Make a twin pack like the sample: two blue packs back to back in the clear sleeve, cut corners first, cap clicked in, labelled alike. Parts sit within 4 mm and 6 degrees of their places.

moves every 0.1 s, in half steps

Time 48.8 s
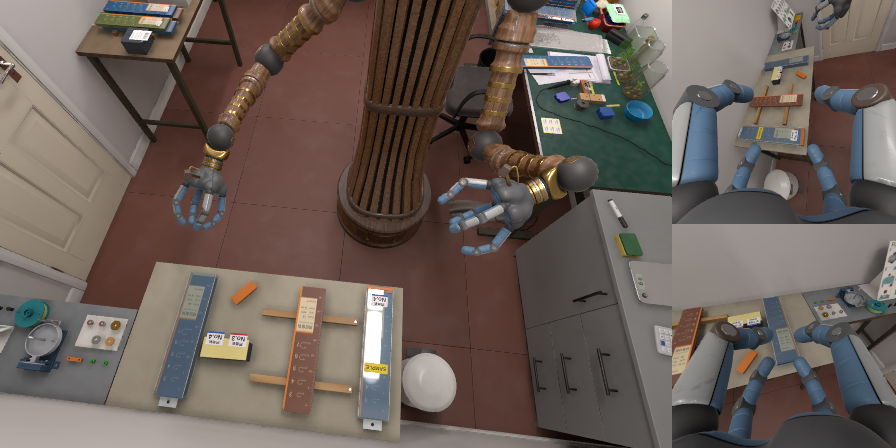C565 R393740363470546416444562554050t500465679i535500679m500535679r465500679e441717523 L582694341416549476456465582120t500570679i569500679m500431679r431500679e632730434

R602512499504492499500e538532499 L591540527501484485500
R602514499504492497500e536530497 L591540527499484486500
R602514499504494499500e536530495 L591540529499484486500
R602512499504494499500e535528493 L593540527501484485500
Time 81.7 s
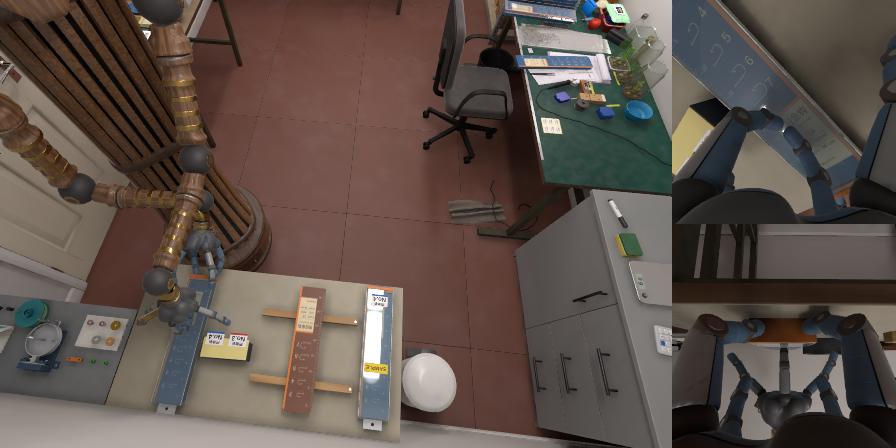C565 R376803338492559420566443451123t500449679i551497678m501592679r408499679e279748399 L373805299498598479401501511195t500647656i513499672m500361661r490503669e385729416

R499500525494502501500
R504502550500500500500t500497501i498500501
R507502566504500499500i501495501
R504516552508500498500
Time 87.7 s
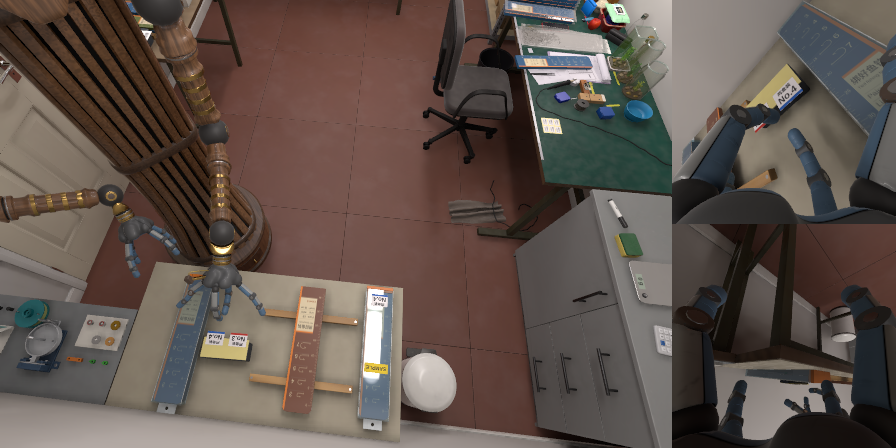C565 R321817363536574443591458503195t500390679i610500679m500609679r390500679e217712362 L405791302494559420400500507195t500647656i522500679m500361661r478500679e387746460

L498498502
L496498503
hold
hold
hold
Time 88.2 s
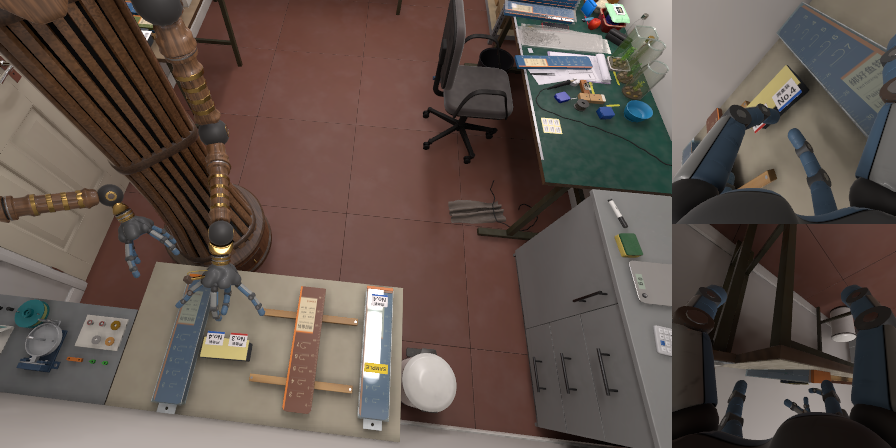C565 R321817363536574443591458503195t500390679i610500679m500609679r390500679e217712362 L404791302494559420400500507195t500647656i522500679m500361661r478500679e387746460

L502514487t500501499
L501530471
L499534464
L499532465498500500500
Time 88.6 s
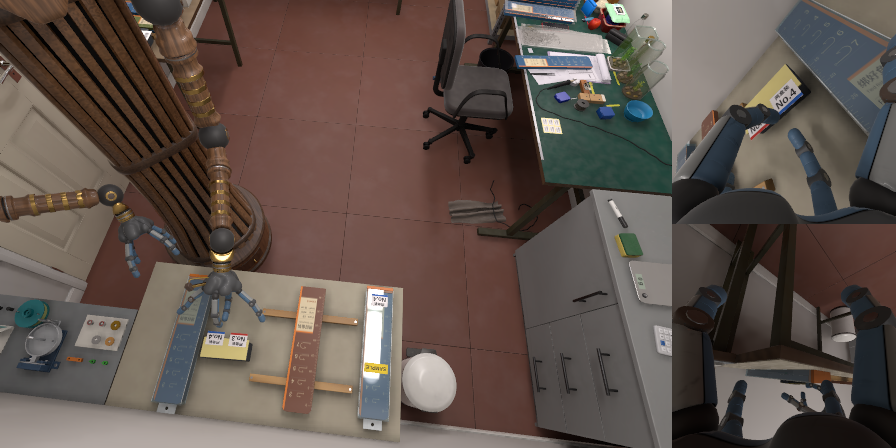C565 R321817363536574443591458502195t500390679i610500679m500609679r390500679e217712362 L404797296494559420400500507195t500647656i522500679m500361661r478500679e389745454

L500518469
L499506472
L497502474
L497498476
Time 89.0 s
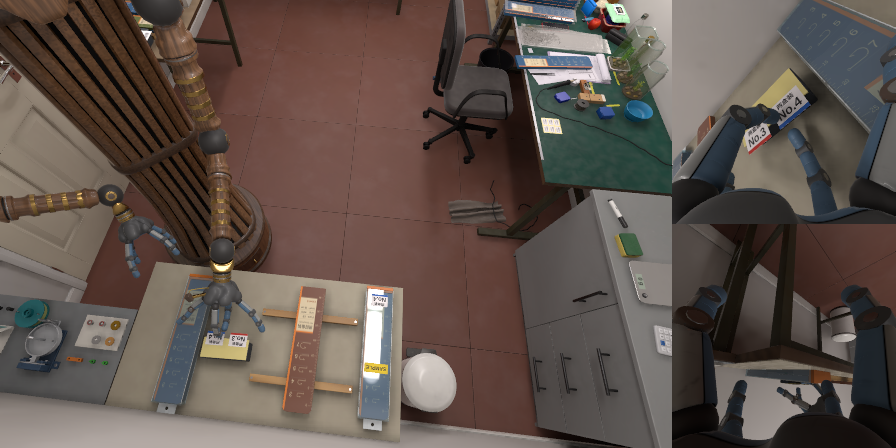C565 R321817363536574443591458503195t500390679i610500679m500609679r390500679e217712362 L404800289494559419400500507195t500647656i522500679m500361661r478500679e391743447

L499498486
hold
hold
hold
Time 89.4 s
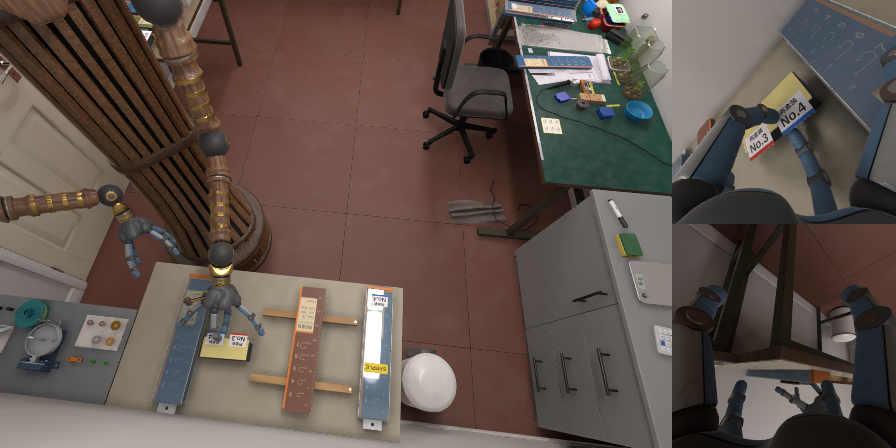C565 R321817362536574443591458502195t500390679i610500679m500609679r390500679e217712362 L404800286494559419400500507195t500647656i522500679m500361661r478500679e391743445

hold
Li495500500r505500500
hold
Lr505500500
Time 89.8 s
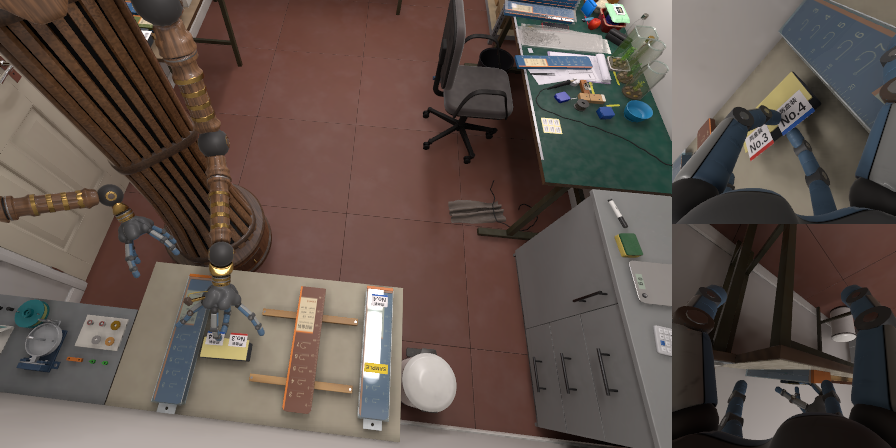C565 R321817363536574443591458502195t500390679i610500679m500609679r390500679e217712362 L404800286494559419400500507195t500647656i519500679m500361661r482500679e391743445

Li495500499r505500499
Li495500499r506500498
Lr506500498
Li495500499r507500498
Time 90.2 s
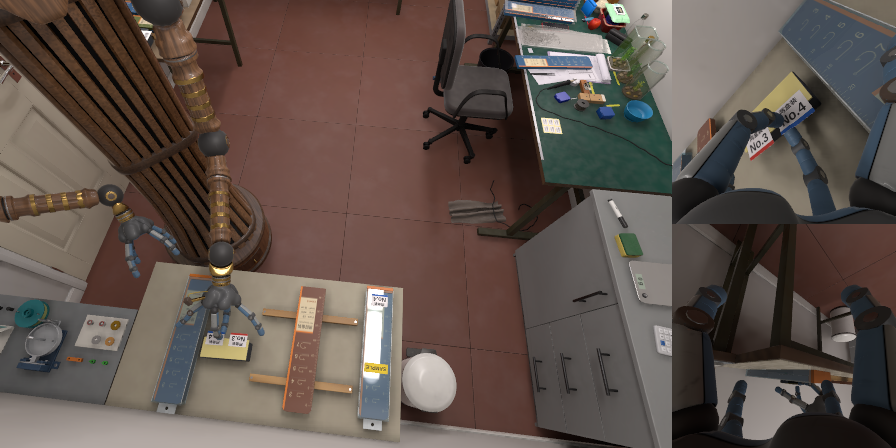C565 R321817363536574443591458503195t500390679i610500679m500609679r390500679e217712362 L404800286494559419400500507195t500647656i514500678m500361661r488500678e391743445

Li494500499r507500498
Li494500498r507500497
Li493500497r506500497
Li492500496r509500495
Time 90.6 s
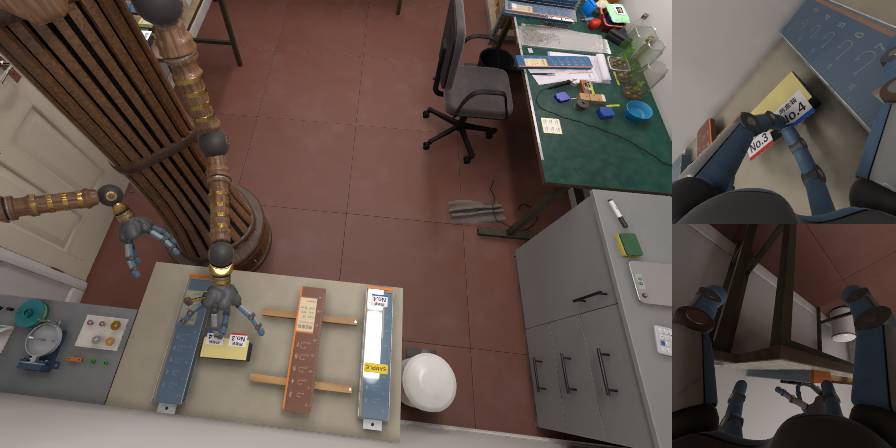C565 R321817363536574443591458503195t500390679i610500679m500609679r390500679e217712362 L404800286494559419400500507195t500647656i510500677m500361661r492500677e391743445

Li491499495r510500494
Li491499495
L500496500i490499494r510500494
L500492500
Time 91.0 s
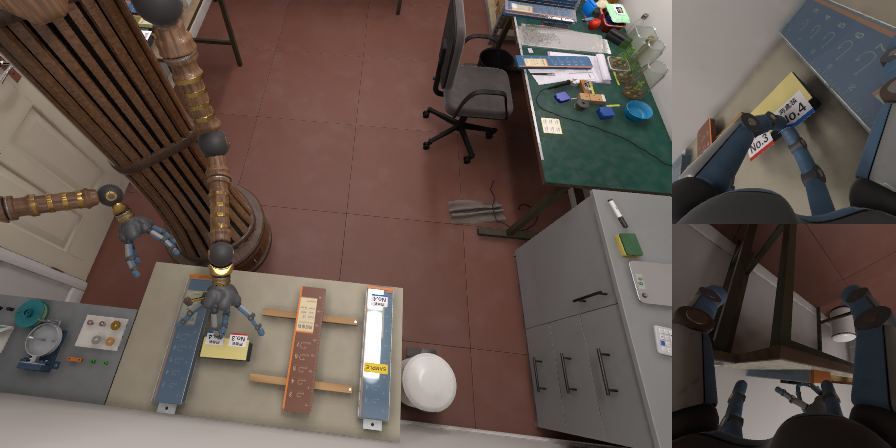C565 R321817363536574443591458503195t500390679i610500679m500609679r390500679e217712362 L404800286494559419400500507195t500647656i509500677m500361661r493500676e391742445

L500490500
L500490500i490499494
L502490498
L502490498
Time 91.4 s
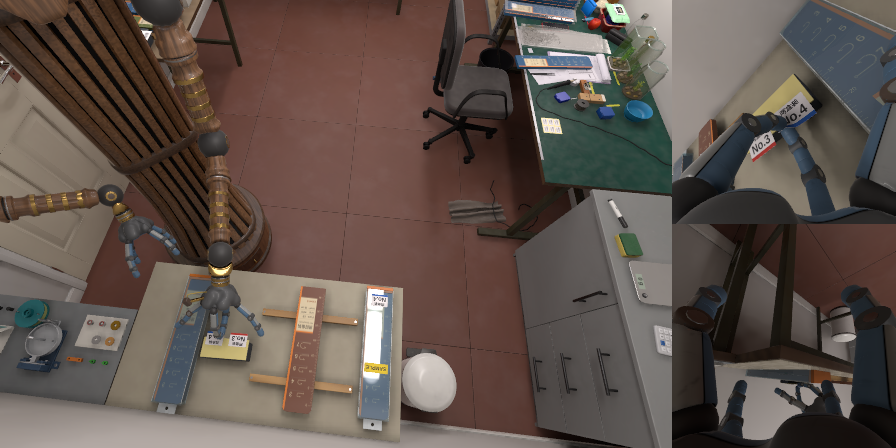C565 R321817363536574443591458503195t500390679i610500679m500609679r390500679e217712362 L404798286494559419400500507195t500647656i508500677m500361661r493500676e391742445

L500490500
L500494500i491500495
L500494500
L500492500i490501494
